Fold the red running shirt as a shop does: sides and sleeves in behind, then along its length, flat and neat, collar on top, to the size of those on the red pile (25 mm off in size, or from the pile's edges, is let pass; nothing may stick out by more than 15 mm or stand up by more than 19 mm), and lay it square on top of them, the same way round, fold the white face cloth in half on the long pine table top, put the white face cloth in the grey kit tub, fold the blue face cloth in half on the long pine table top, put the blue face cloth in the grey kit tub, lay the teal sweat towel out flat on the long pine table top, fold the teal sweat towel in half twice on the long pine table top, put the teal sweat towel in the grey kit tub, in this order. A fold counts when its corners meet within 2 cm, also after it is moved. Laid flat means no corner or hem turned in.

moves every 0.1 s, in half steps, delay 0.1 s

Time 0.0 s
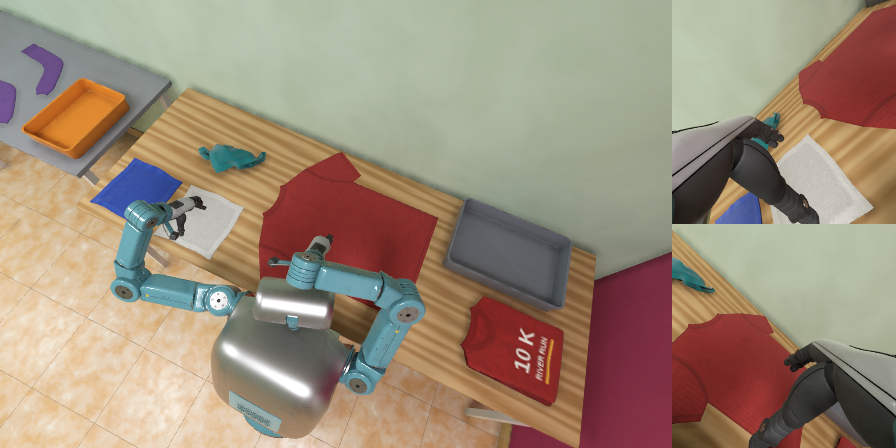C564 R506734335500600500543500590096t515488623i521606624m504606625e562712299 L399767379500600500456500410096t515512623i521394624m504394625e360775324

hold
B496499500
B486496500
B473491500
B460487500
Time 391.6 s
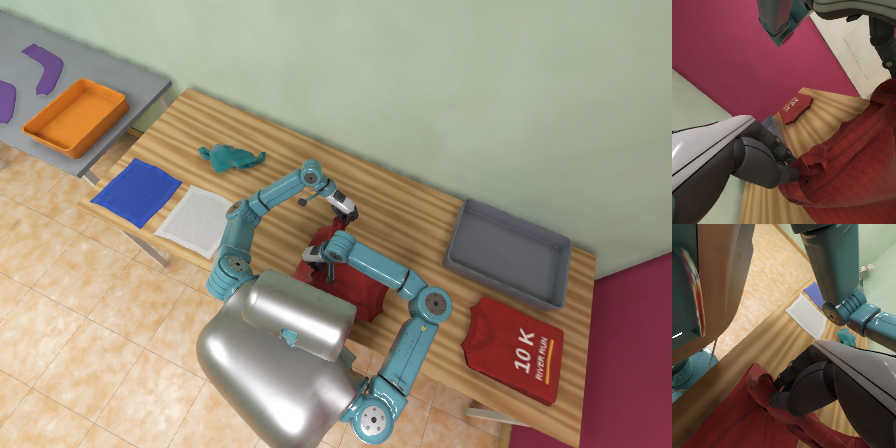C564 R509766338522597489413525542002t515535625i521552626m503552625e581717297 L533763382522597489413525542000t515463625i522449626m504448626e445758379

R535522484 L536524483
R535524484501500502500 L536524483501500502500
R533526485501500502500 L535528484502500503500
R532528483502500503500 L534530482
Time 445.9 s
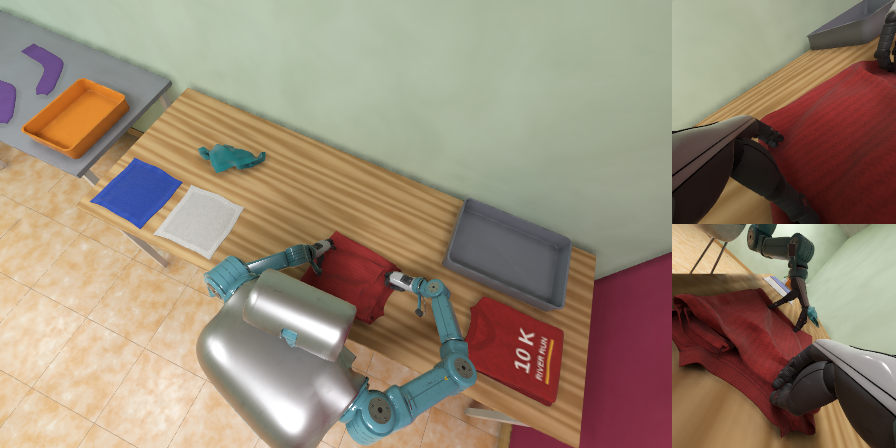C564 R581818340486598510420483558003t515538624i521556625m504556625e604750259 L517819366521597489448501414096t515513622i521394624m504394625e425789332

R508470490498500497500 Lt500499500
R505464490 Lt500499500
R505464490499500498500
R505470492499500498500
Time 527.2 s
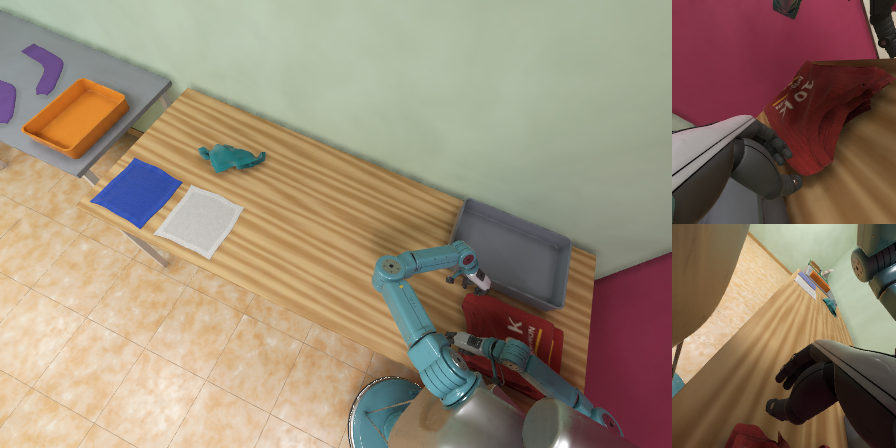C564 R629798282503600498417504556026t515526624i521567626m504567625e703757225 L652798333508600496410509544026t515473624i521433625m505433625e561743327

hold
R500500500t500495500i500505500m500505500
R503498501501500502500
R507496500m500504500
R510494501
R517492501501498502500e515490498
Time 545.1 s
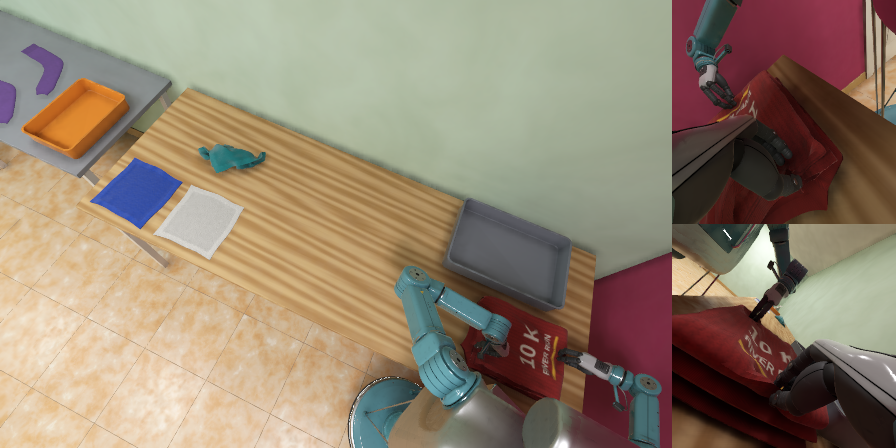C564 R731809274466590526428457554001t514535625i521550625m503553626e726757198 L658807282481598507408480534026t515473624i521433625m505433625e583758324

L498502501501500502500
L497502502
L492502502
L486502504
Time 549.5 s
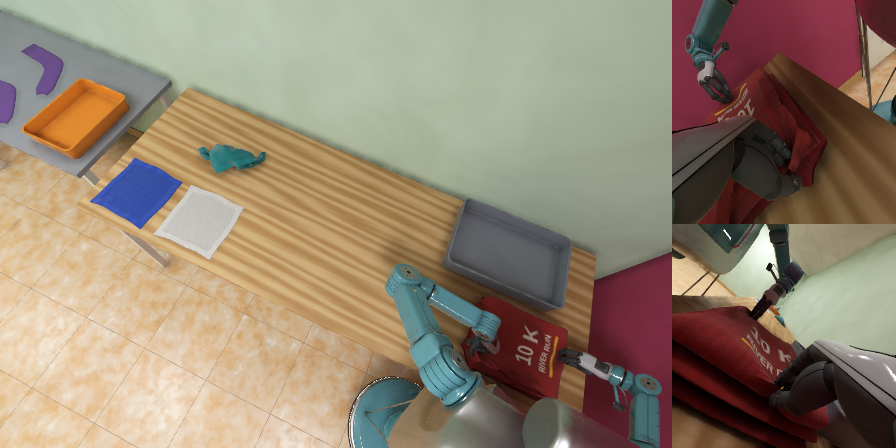C564 R731809274466590526428457554001t514535625i521550625m503553626e726757198 L650808284480598508408479534026t515474624i521433626m504433625e575755325

L485502502i501500500
L481502504
L480502505
L478502506
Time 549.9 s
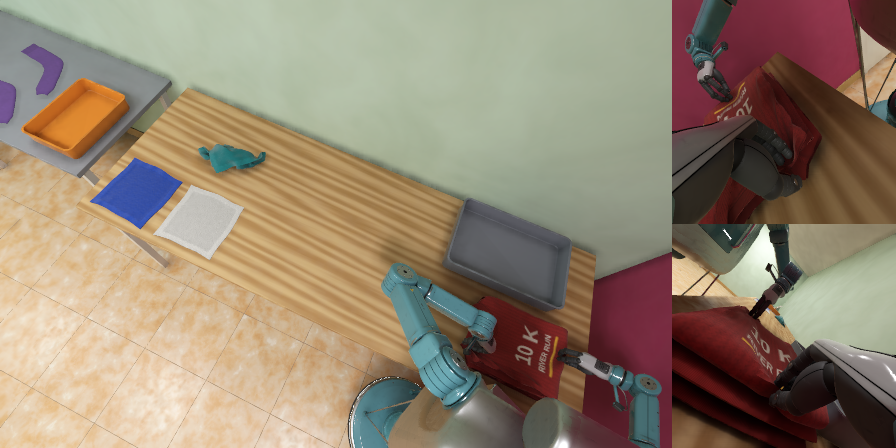C564 R731809274466590526428457554001t514535625i521550625m503553626e726757198 L647808285481598508408479534026t515474624i521433626m504432626e571754325

L478504506i500501499m499501499
L478504506
L478504506
L478504506i499502500
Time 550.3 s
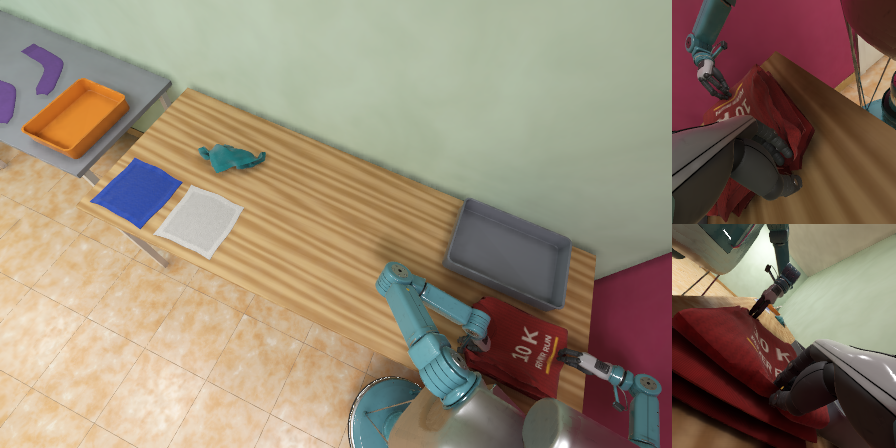C564 R731809274466590526428457554001t514536625i521550625m503553626e726757198 L643809286481598508408479534027t515474624i522432625m504432625e566751325

L478504506
L479502508m501500500
L480500510499500498500i500499500
L479496515497500495500
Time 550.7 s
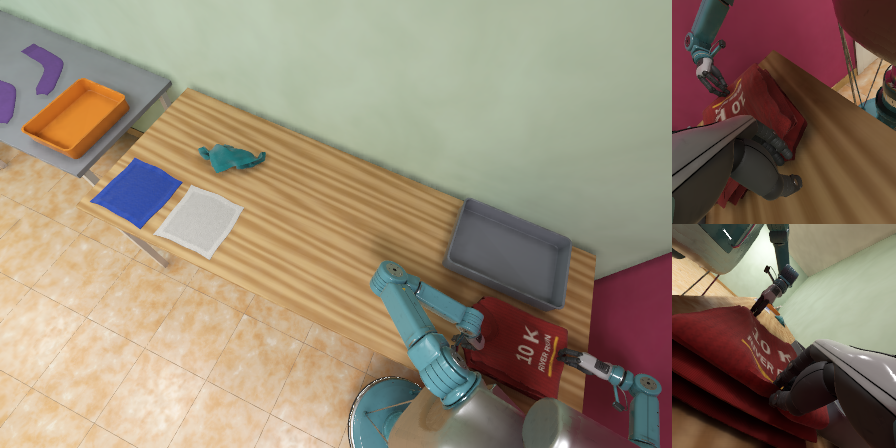C564 R731809274466590526428457554001t514535625i521550625m503553626e726757198 L638809287481598508408479534025t515474624i521433625m503433625e561748325

L477490521495502489500
L477482528493504485500
L478472532493504485500
L481466535493502485500
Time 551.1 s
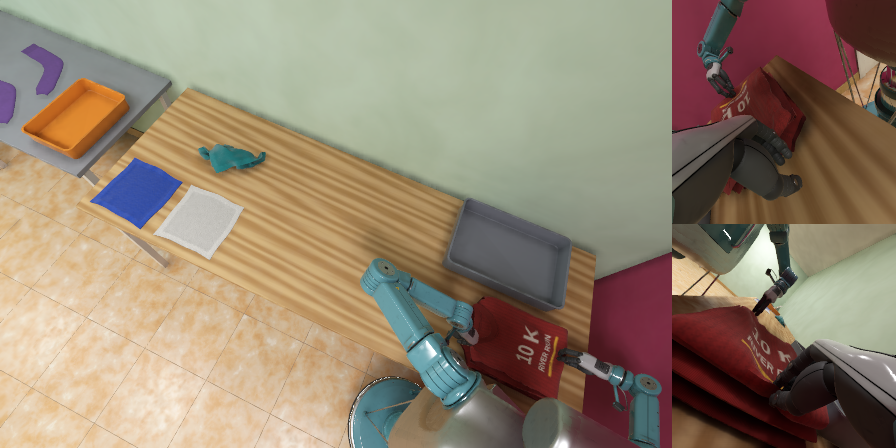C564 R731809274466590526428457554001t514535625i521550625m503553626e726757198 L634808291486599505408485535026t515474624i521432625m504433625e552740324

L484466535494502487500
L488472531495502489500
L492476526498500492500
L495482519499500494500
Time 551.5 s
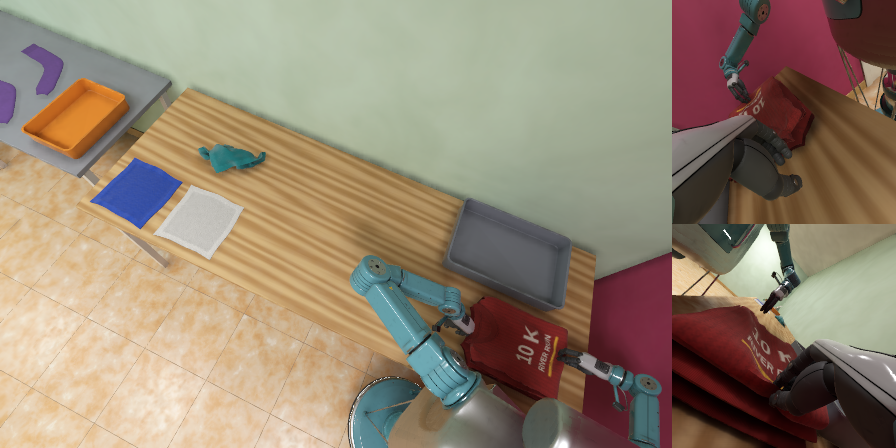C564 R731809274466590526428457554001t514535625i521550625m503553626e726757198 L630801298496600501407496537026t515474624i521432625m504433625e543728321

L496490512
L496496505
hold
hold
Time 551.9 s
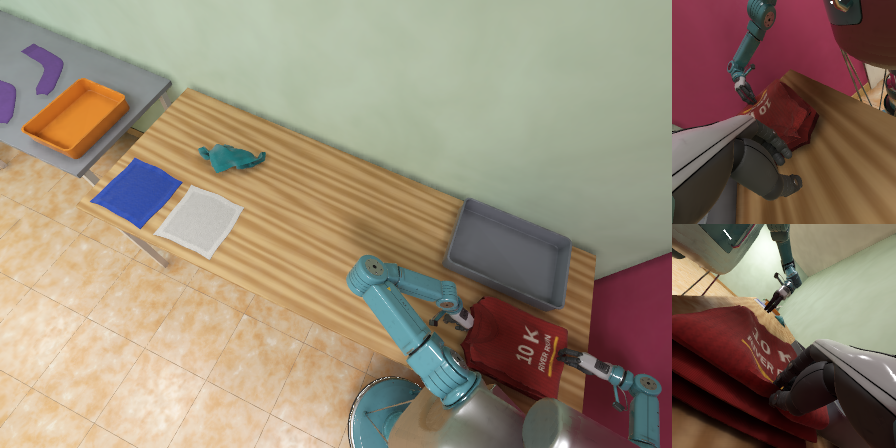C564 R731809274466590526428457554001t514535625i521550625m503553626e726757198 L629798301500600500407500538026t515474624i521432625m504433625e541725320

hold
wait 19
R502500499497500499500t504530487i498482492m502490495
R503500498496500498500t502517493i499494496m501499497
R505500497498500497500t501498499i500512501m500511500
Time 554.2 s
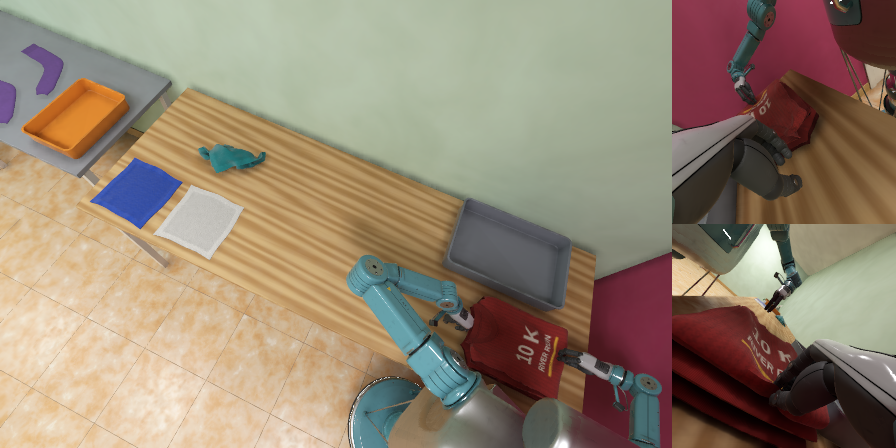C564 R731809274466591526428458555001t514536625i521551626m504553626e726757198 L629798301500600500407500538026t515474624i521432625m504433625e541725320

R507500496498500497500t501488500i500513500m500513500
R505502497498500497500t501485500i500518499m500515500
R503500498498500497500i500512499
R502500496498500497500t500496500i500506500m500504500
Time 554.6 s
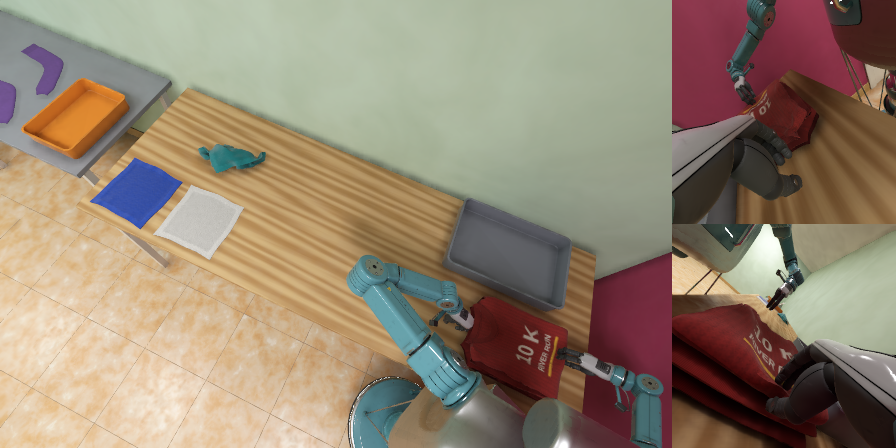C564 R732809273469592524427461555027t515525624i521567625m504568625e726757198 L629798301500600500407500538026t515474624i521432625m504433625e541725320

R504500495498500497500
R505500497496500498500
R505500497t500501500
R502500499499500498500
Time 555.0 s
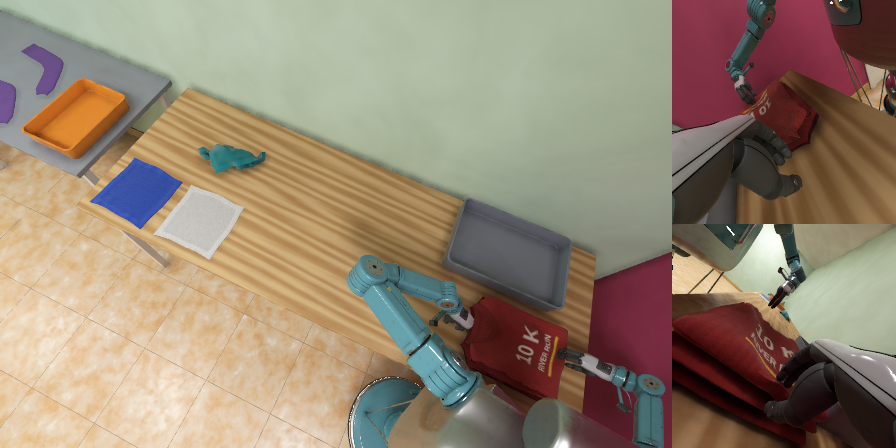C564 R733809272471593522426463556032t515523624i521570625m504570625e727756197 L629798301500600500407500538026t515474624i521432625m504433625e541725320

R502498499
R503494498499500498500
R507488496498498497500
R507486496498498497500
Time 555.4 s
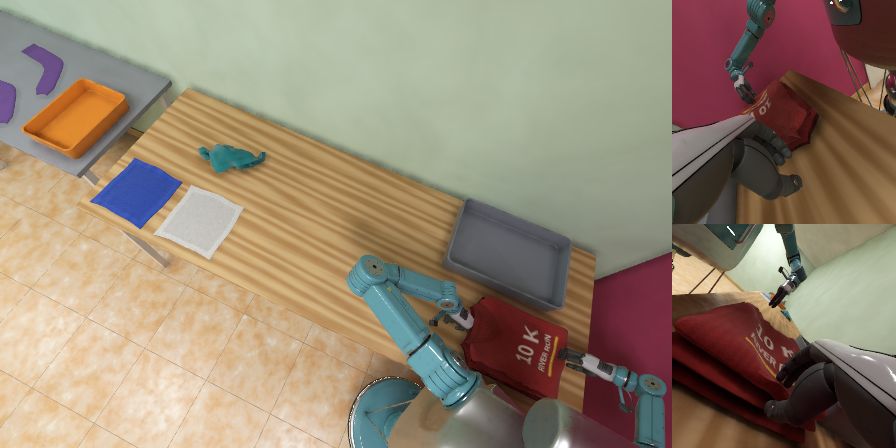C564 R734808272472594521425465556031t516524624i521570625m504570625e727756196 L629798301500600500407500538026t515474624i521432625m504433625e541725320

R507484496498498497500
R504484495497498495500
R502482496
R501482495495500496500e512486486
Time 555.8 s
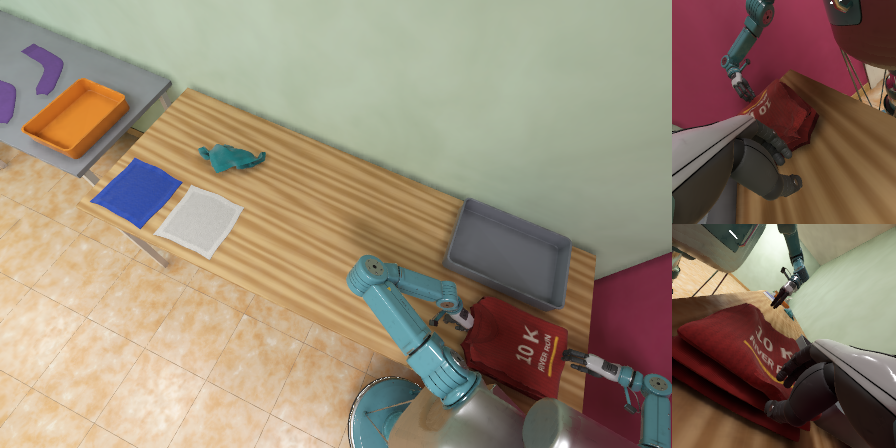C564 R735805271475595519423469556031t516524624i521570625m504570625e729754195 L629798301500600500407500538026t515474624i521432625m504433625e541725320

R500480493495500496500
R498480489497500495500
R493480485497500495500
R492480484
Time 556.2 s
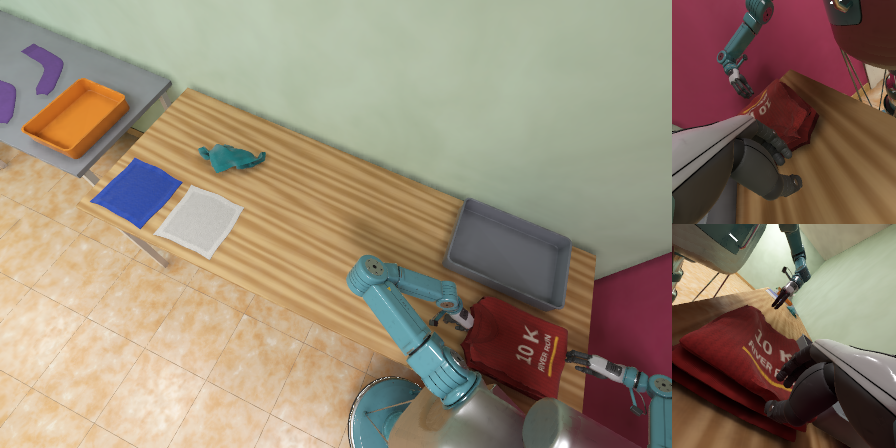C564 R735801269478596517422472557031t516524624i521570625m504570625e731752191 L629798301500600500407500538026t515474624i521432625m504433625e541725320

R492482484496500498500
R493488488
R496492493499500498500
R498496497
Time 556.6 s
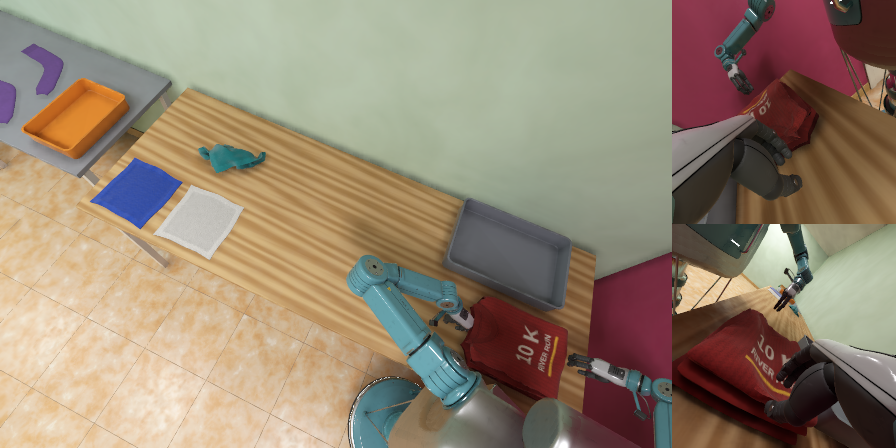C564 R734798266480597514422475557031t516524624i521570625m504570625e733751186 L629798301500600500407500538026t515474624i521432625m504433625e541725320

hold
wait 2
R496500500499498498500t500494500i500505500m500506500 L508498502t500506500i500494500m500494500
R489498502t500489500i500511500m500511500 L515498502t500512500i500489500m500488500
R483496503498498497500t500484500i500516500m500516500 L529496506500502500500t500516500i500485500m500484500
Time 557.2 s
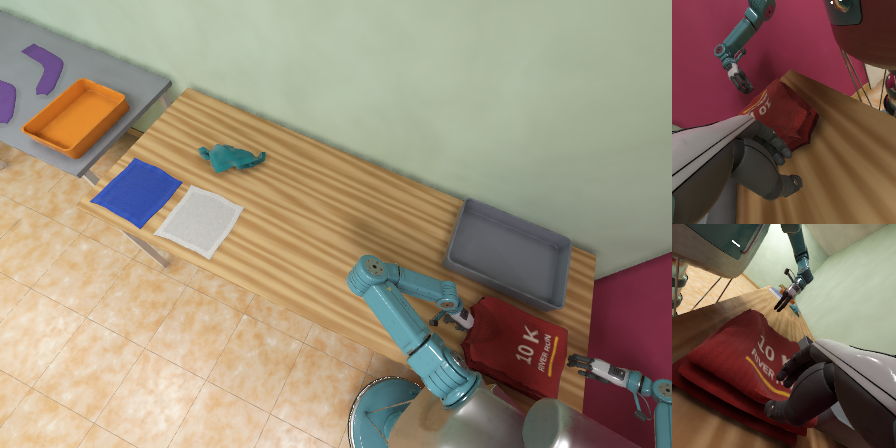C564 R733797265481597514421476557034t515523624i521571626m504571625e733751185 L630798301500600500407500538029t515475625i521431625m504431625e542725320

R476496503497496495500t500482500i500517500m500517500 L544494506t500517500i500483500m500483500
R466496506495494491500t500482500i500517500m500517500 L561490508500502500500t500518500i500483500m500483500
R458496507494492490500t500487500i500512500m500512500 L572488510500504500500t500515500i500486500m500485500
R449496508493490488500 L585488514i500491500m500491500
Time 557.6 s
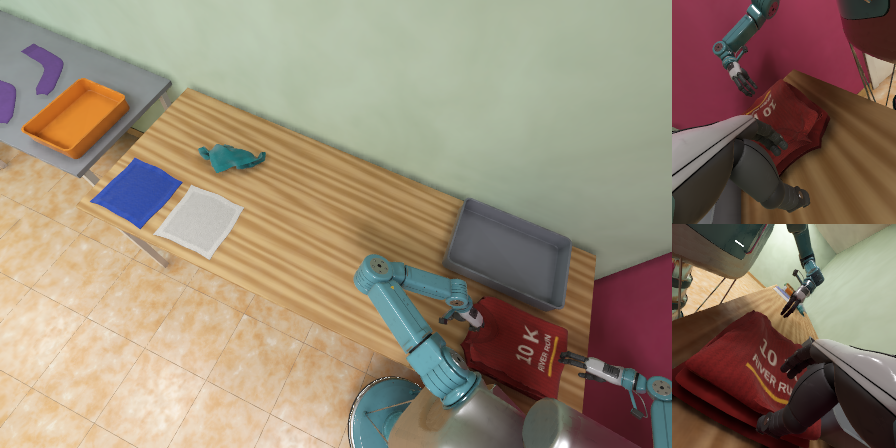C564 R728797266484598511419481555075t515502625i521592626m504592626e734751185 L639797302500600500408500539069t515495625i521410626m504411625e548732323

R440494509493488488500 L597490514500504500500e593548526
R435496509492488486500 L601492511500504500500
R435498509492488486500 L598494511500506500500
R435498509493490488500e498490524 L592496509
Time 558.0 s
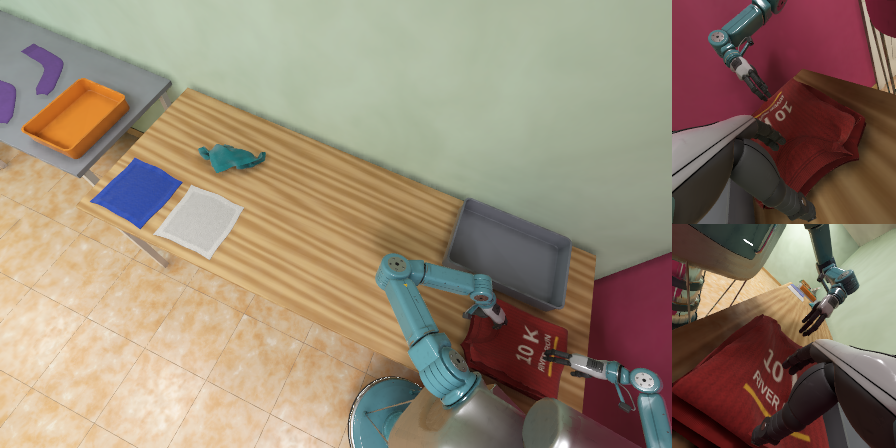C564 R718796268492599506414490550088t515495624i521599626m504598626e733750187 L655795305499600500409500541088t515504625i521401625m504402625e567743328

R435500509492492491500 L590498509501504497500
R432502511494494494500 L589502507
R430506512 L589506507501500497500
R429510510499500498500 L586510506
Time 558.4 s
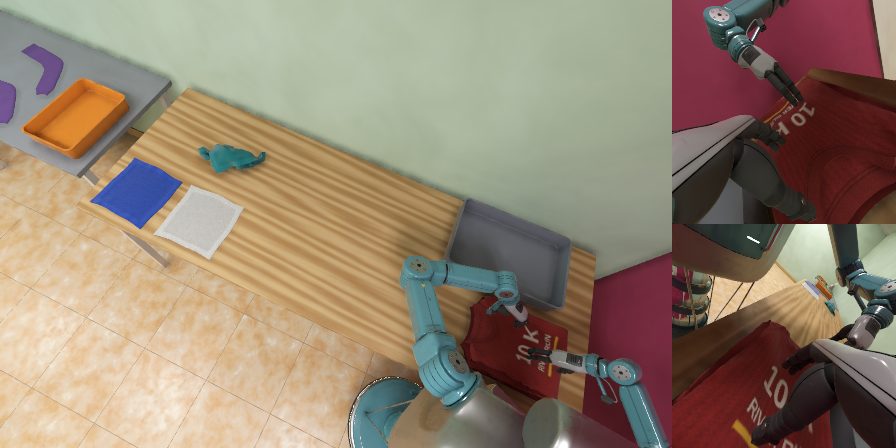C564 R703796270501600499410501544089t515495624i521599626m504598626e732749192 L677794307500600499410500544088t515505625i521401625m504402625e586748329

R432512508 L580512505500500496500
R442512509 L568514503
R455514506500500500500 L553514503
R473514502 L532516502501498497500
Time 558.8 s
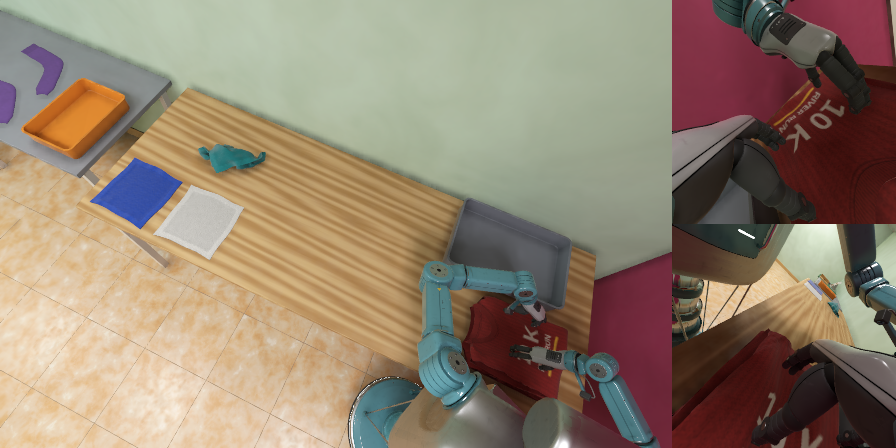C564 R689798272502600499410502544088t515495624i521599626m504598626e729752196 L694797308501600499410502545088t515505625i521401625m504402625e602751326

R487514498499500498500 L515516502
R496516498 L504518502499500498500
R497516499 L503520501
R500518500 L503522501
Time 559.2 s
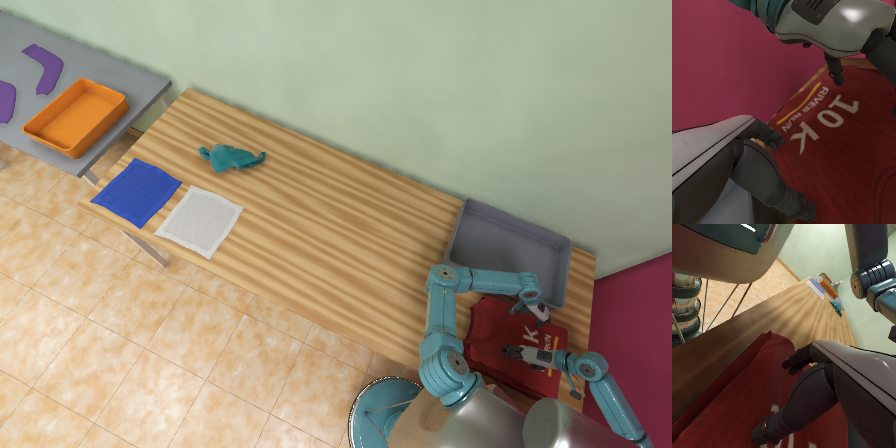C564 R686801272503600498410503544088t515495624i521599626m504598626e728754197 L699800309502600499410503544088t515505625i521401625m504402625e606753324

R500518500 L503520501
R500518500 L500518500
R500516500 L500518500
R502512499 L500516500
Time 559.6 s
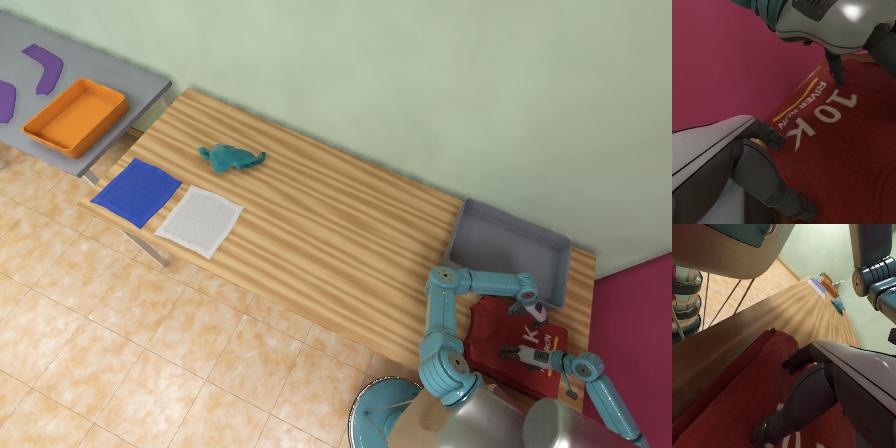C564 R685805272503600498410503544088t515495624i521599626m504598626e727755197 L699804309503600498410503544088t515505625i521401625m504402625e606755323

R502510499 L500512500499500498500
R500506500501500497500
R500504500 L498504501
R499502498500500500500
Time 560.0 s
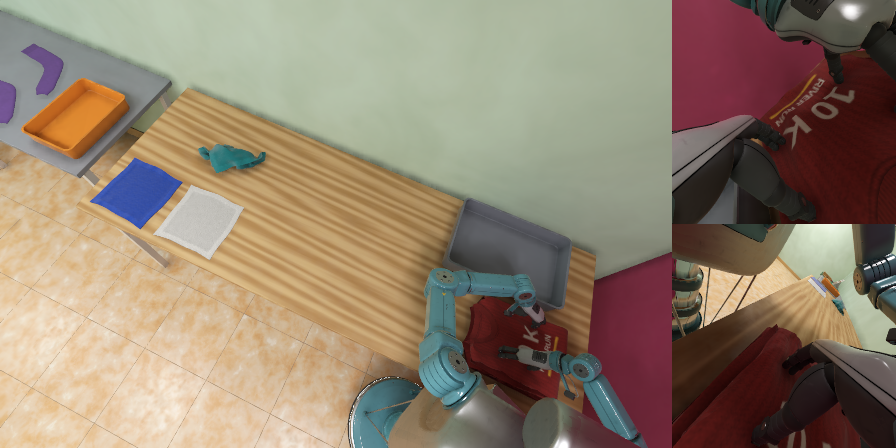C564 R686807272503600498410504544088t515495624i521599626m504598626e727756197 L699807309503600498410504544088t515505625i521401625m504402625e606756322

R500502496 Lt500501500
R497500490
R493500488
R491500485 Lt501500499
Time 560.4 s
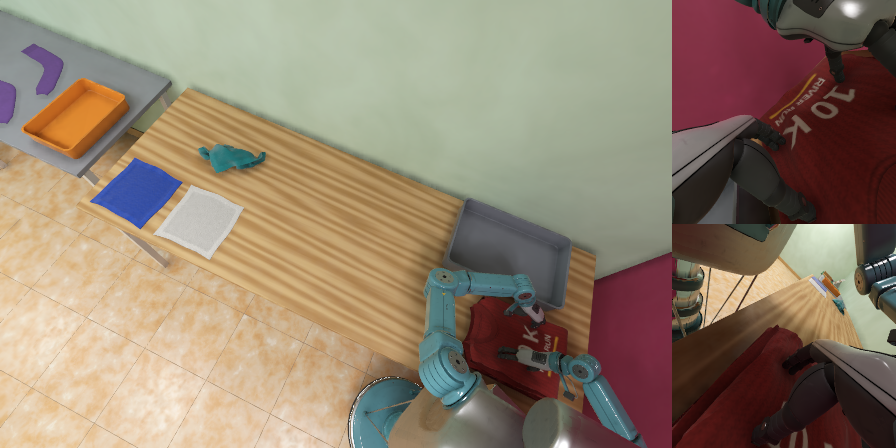C564 R685807271503600498410504544088t515495624i521599626m504598626e727757196 L699807309503600498410504544088t515505625i521401625m504402625e606756322

R491502482
R492502479
R492502479e509496488
R490500480
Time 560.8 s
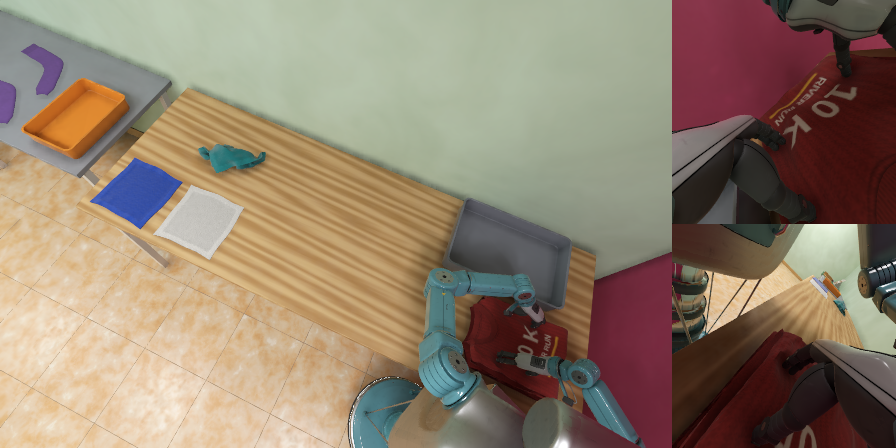C564 R684808267504600498410504544088t515495624i521599626m504598626e728757193 L699807309503600498410504544088t515505624i521401625m504402625e606756322

R491500482
R490500480
R490502480499500498500 Lt500500501
R492502479
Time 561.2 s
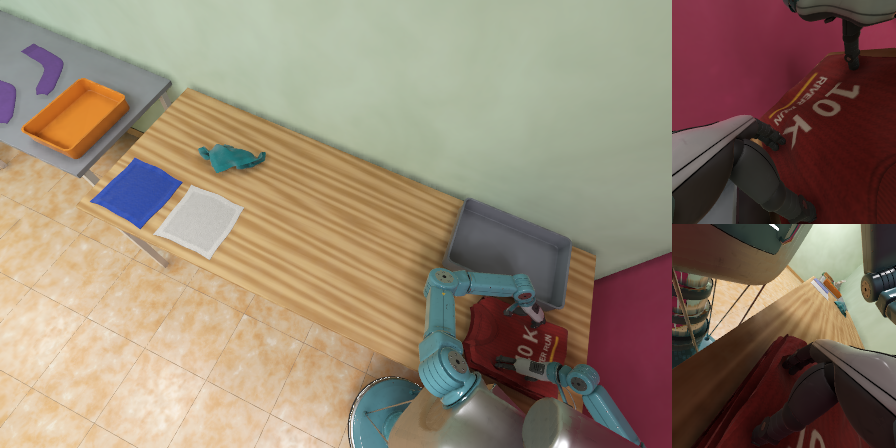C564 R681807263503600498410504544089t515495624i521599626m504598626e729757190 L699807309503600498410504544089t515505624i521401625m504402625e606756322

R490502480 Lt500499501
R492502484
R494500487
R497500490
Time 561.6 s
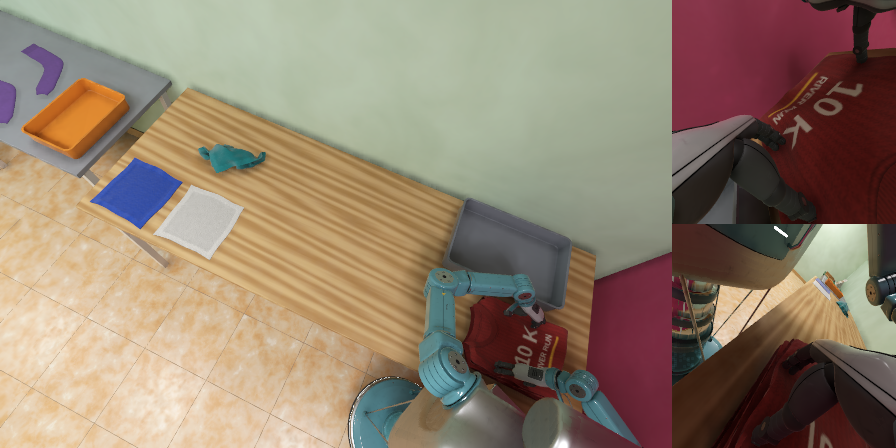C564 R680808259504600498410505544089t515495624i521599626m504598626e730757187 L699807309503600498410504544088t515505625i521401625m504402625e606756322

R496502493
R498502497m500500499
hold
Lt501500499
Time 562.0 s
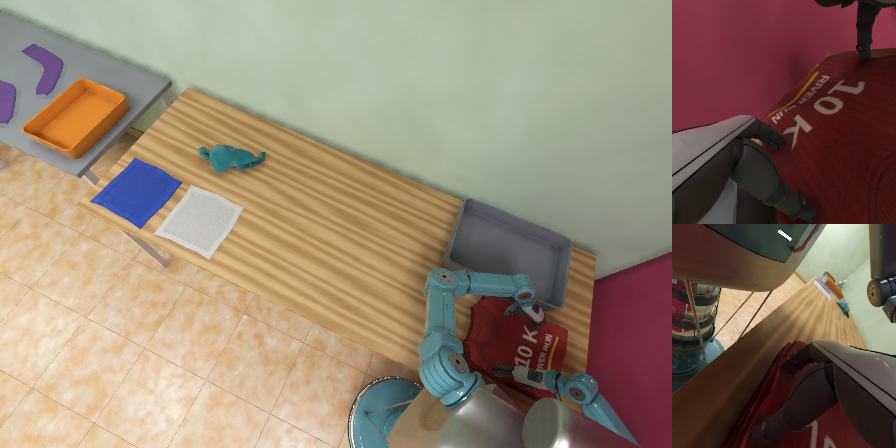C564 R679808257504600498410505544088t515495624i521599626m504598625e730757186 L699807309503600498410504544088t515505625i521401625m504402625e606756322

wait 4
Rm500500501
hold
Lt500500501
hold
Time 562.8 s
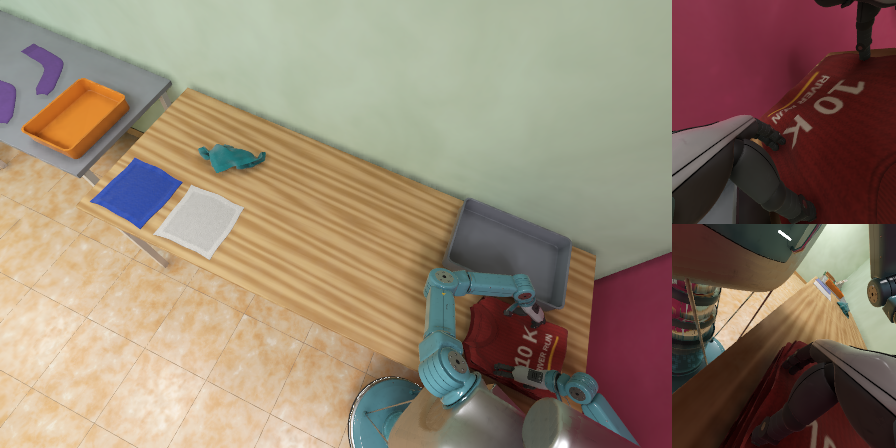C564 R679808258504600498410505544089t515495624i521599626m504599625e730757186 L699807309503600498410504544088t515505624i521401625m504402625e606756322

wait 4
Rm500501500
hold
Rt500501500m500500499 Li500501500m500501500
R500498500t500506500i500495500m500494500 Lt500495500i500506500m500507500
R500496500t500512500i500489500m500488500 L500498500t500489500i500512500m500512500
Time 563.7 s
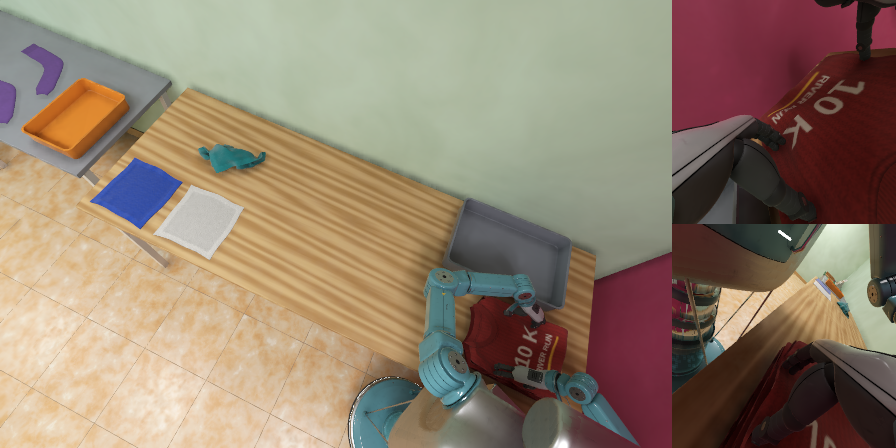C564 R679808257504600498410505544088t515496625i521598626m504598625e730757186 L699807309503600498410504544087t515505625i521402626m504402625e606756322

R500492500t500511500i500490500m500488501 L500492500i500511500m500512500
R500488500t500510500i500490500m500490500 L501486502t500490500i500511500m500511500
R502482499500502500500t500504500i500497500m500495500 L501482502t500491500i500504500m500505500e501486506
R502478499t500503500i500497500 L500478500t500497500i500504500m500504500
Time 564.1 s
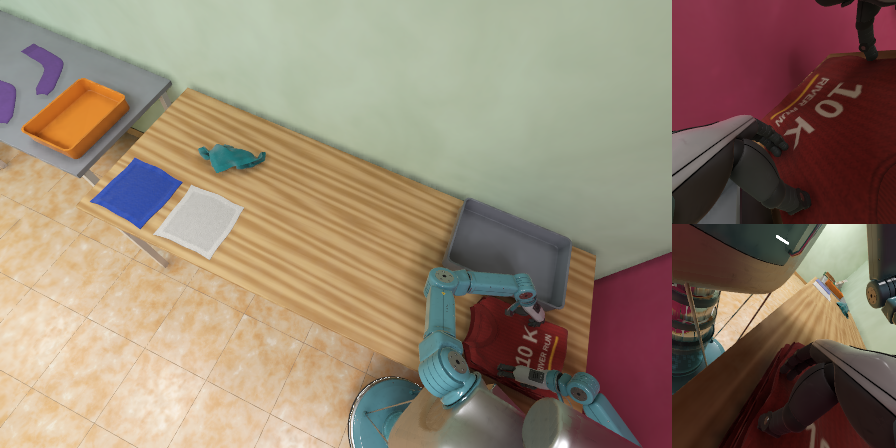C564 R679806257504600498410505544061t515509625i521585626m504585626e730757186 L699805309503600498410504544061t515493625i521416626m504417625e606756323

R503474498501502502500t500505500i500498500m500498500 L500474500t500498500i500503500
R505472497501502502500t500499500i500501500m500499500 L499472498t500498500
R510474497500504500500t500501500i500500499 L502470499
R510478497500508500500t500499500i500499500 L500470500501498502500t500495499i500505499m500503499
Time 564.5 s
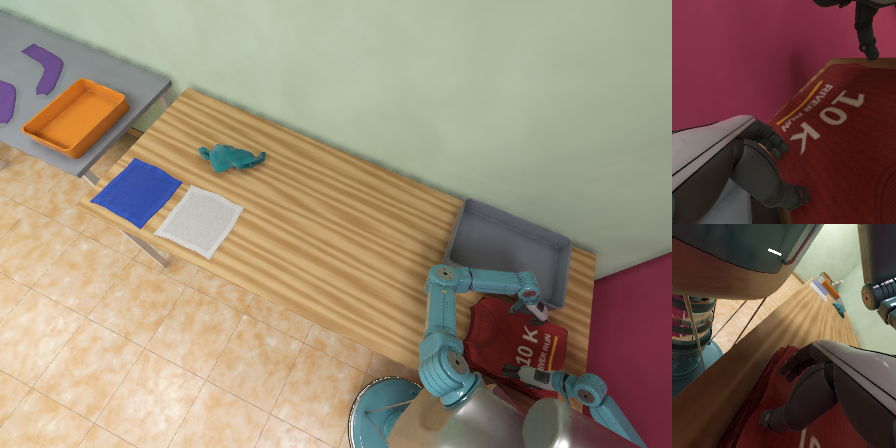C564 R680800257504600499411504546058t515511625i521585626m504583626e732755185 L699800309504600498410504544054t515489625i521420626m504419625e606753324

R511484495501514502500 L497476502501496502500t500501500i500500499m500501500
R514490496501518502500 L490480503500494500500t500500499i500499500
R516494495501522502500 L486484504500492500500t500501500m500499501
R517496497501524502500 L486486504501492502500
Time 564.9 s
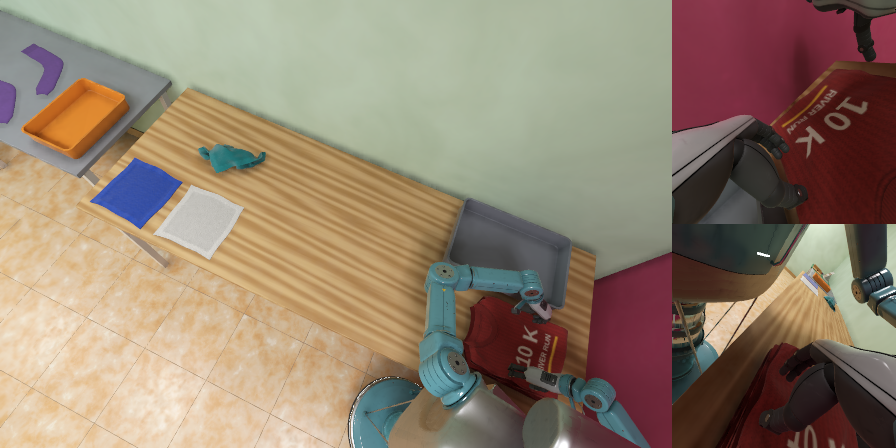C564 R683797256503600499417503555057t515511625i521583626m504583626e733753182 L698795309503600498409503541052t515487624i521420625m504420625e605751326

R519498496501522502500 L483488506501492502500
R523498495500522500500 L476488507501492502500
R525496494500522500500 L473488509500494500500
R527496495501524502500 L471488510498494501500
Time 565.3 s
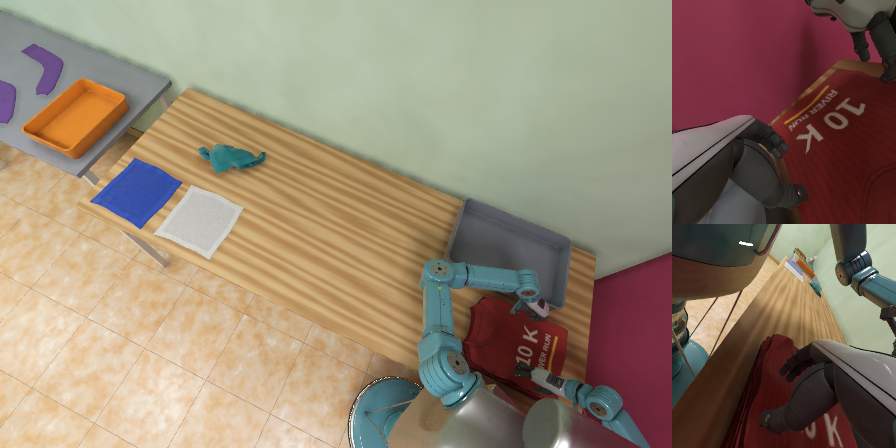C564 R687797255502600499427502568057t515511625i521583626m504583626e734753177 L693792311502600500407502536052t515487624i521420625m504420626e601749327

R527496495501524502500 L468490510499492503500
R527498495500522500500 L466490509501492502500
R528498497500522500500 L462490511500492500500
R528498497501522502500 L463490513500492500500
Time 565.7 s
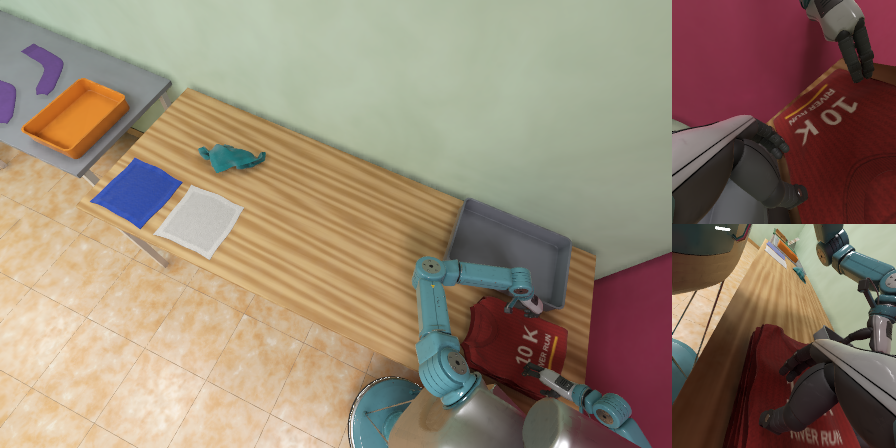C564 R692796254501600499438501578057t515511625i521583626m504583626e735752171 L688790312502600500405502531052t515487624i521420625m504420626e594748329

R527498495503524501500 L465492512499494503500
R525500494500524500500 L465492512499494503500
R524500497500522500500 L465492512501492502500
R522500498500522500500 L465494512501492502500
